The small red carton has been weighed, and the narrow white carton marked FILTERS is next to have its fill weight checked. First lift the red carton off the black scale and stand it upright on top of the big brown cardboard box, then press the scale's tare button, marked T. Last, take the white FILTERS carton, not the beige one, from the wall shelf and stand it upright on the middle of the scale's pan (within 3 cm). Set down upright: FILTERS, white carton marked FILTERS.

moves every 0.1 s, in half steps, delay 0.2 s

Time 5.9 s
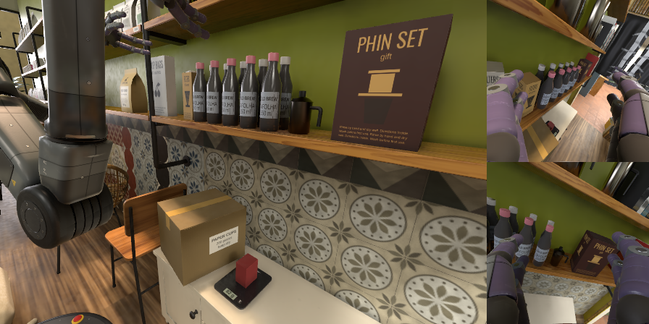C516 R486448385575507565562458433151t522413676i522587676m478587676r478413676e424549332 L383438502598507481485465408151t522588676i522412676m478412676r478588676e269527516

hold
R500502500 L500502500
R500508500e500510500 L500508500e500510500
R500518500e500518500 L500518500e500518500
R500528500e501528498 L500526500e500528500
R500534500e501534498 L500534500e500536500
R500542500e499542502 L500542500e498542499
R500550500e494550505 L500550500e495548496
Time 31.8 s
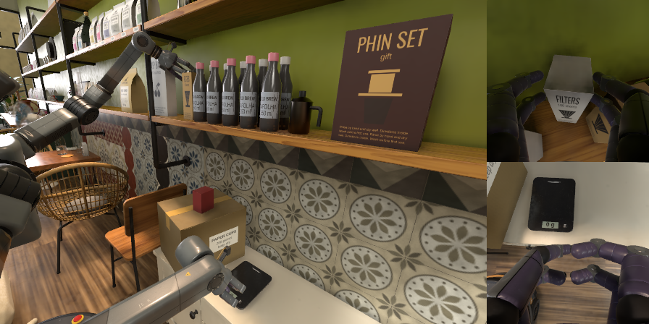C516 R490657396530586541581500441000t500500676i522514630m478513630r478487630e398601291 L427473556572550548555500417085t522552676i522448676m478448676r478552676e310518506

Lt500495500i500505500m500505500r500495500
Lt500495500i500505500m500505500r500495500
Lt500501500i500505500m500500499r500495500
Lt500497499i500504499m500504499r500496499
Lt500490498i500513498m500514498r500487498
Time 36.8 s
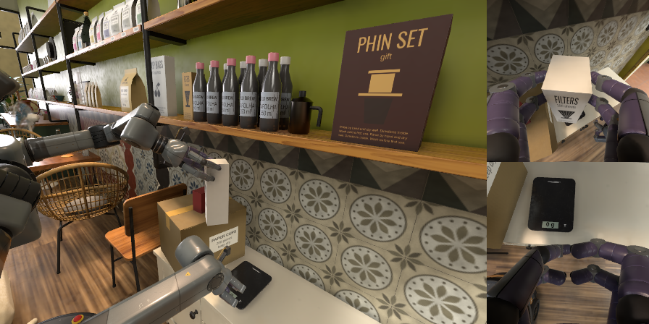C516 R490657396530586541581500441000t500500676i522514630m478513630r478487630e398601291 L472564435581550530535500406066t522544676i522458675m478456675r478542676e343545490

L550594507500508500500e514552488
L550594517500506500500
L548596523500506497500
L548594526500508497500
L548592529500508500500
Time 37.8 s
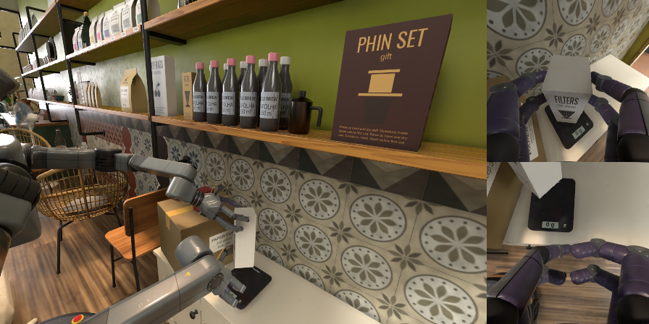C516 R490657396530586541581500441000t500500676i522514630m478513630r478487630e397601291 L499615442584550520523500403066t522544676i522458675m478456675r478542676e350569480

L506574509
L500560503
L498542503
L499524502
L499512502
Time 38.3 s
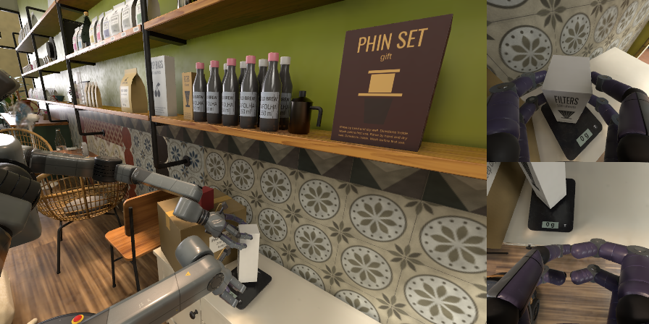C516 R490657396530586541581500441000t500500676i522514630m478513630r478487630e397601291 L503637445585550518521500402066t522544676i522458675m478456675r478542676e352578473

L498508499
L498506499
hold
hold
Lt500491499i500513498m500513498r500487498
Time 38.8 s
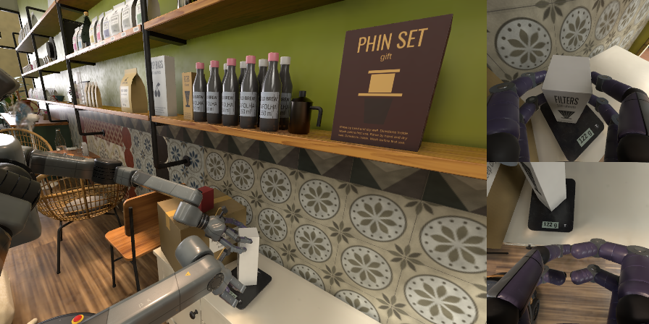C516 R490657396530586541581500441000t500500676i522514630m478513630r478487630e397601291 L503640445585550518521500402066t522544676i522458675m478456675r478542676e352580472

Lt500499500i500501500m500501500r500499500
Lt500501500i500499500m500499500r500501500
Lt500502500i500498500m500498500r500502500
Lt500503500i500497500m500497500r500503500
Lt500507500i500491500m500493500r500508500
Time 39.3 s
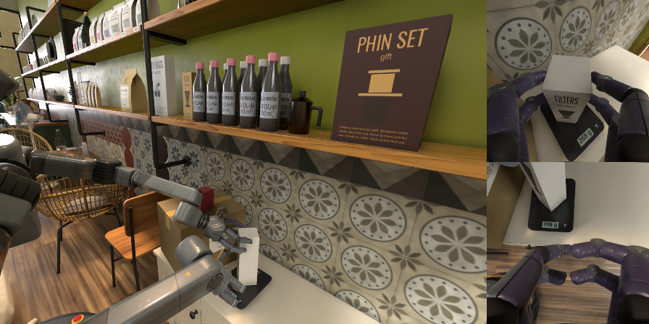C516 R490657396530586541581500441000t500500676i522514630m478513630r478487630e397601291 L503640445585550518521500402070t522546676i522456676m478454676r478544676e352580472

Li500492500r500508500
L500500500t500503500i500495500m500496500r500505500
hold
L500500500
L493490500t500503500i500497500m500497500r500503500
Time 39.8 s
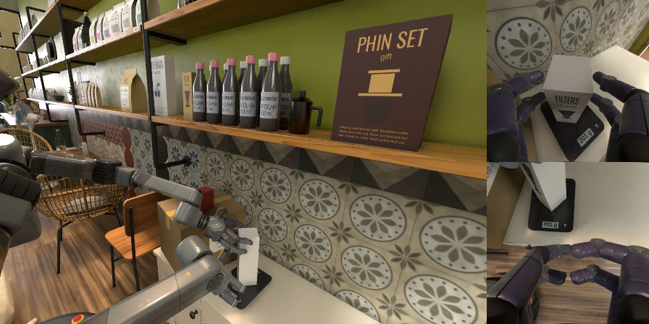C516 R490657396530586541581500441000t500500676i522514630m478513630r478487630e397601291 L503640445585550518521500402085t522552676i522448676m478448676r478552676e352580472

L481470496
L468450493i500497500
L458436493
L452428491
L450424490
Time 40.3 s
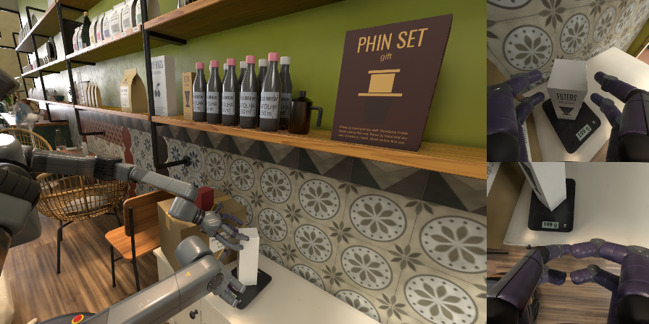C516 R490657396530586541581500441000t500500676i522514630m478513630r478487630e397601291 L498633444585549518521500402091t522555676i522445676m478445676r478555676e350578477

L450426490
L452428491
L459436492
L469452494
L481470496
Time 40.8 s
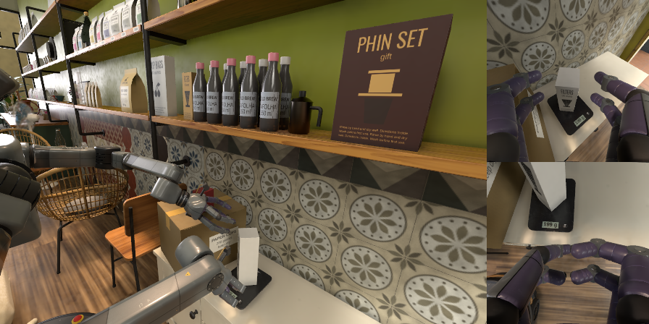C516 R490657396530586541581500441000t500500676i522514630m478513630r478487630e397601291 L485613441585549518521500402091t522555676i522445676m478445676r478555676e343569490

hold
L500496500
L500498500
hold
hold
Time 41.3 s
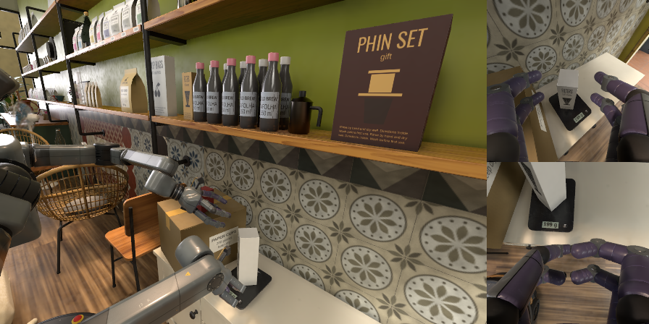C516 R490657396530586541581500441000t500500676i522514630m478513630r478487630e397601291 L481608440585550518521500402091t522555676i522445676m478445676r478555676e341566493

hold
hold
hold
hold
hold
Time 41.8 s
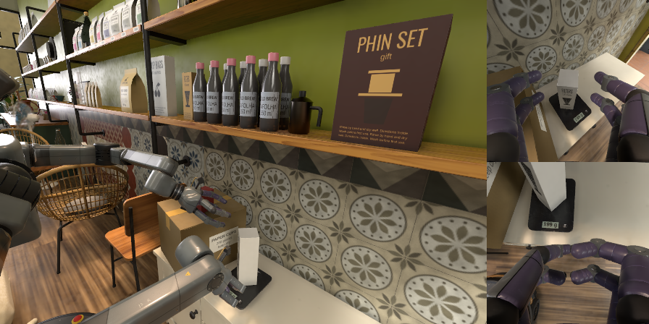C516 R490657396530586541581500441000t500500676i522514630m478513630r478487630e397601291 L481608440585550518521500402091t522555676i522445676m478445676r478555676e341566493

hold
hold
hold
hold
hold
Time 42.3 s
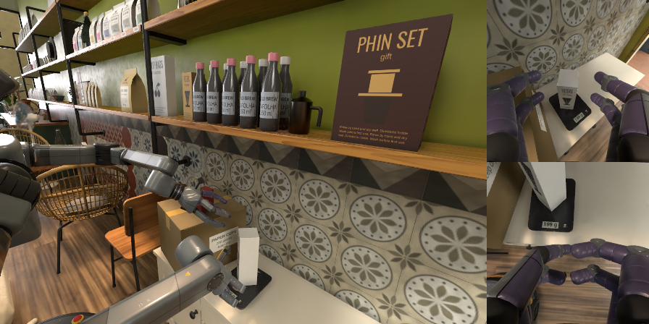C516 R490657396530586541581500441000t500500676i522514630m478513630r478487630e397601291 L481608440585550518521500402091t522555676i522445676m478445676r478555676e341566493

done
